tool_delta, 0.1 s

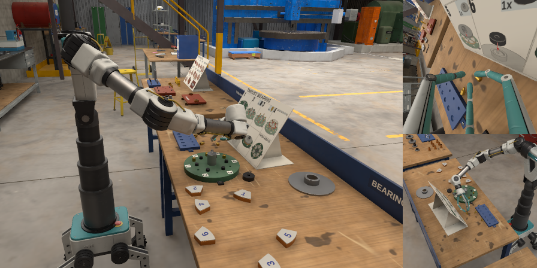R 91 565 1386, -20 65 74, 14 76 -63, 26, tips 0 -20 200, 17 10 199, -17 10 199. Base. Camera 1434, 1 37 93, 100 -1 0

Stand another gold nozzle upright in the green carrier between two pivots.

R501503501507501496501t500500500i500500500m500500500 B500500500
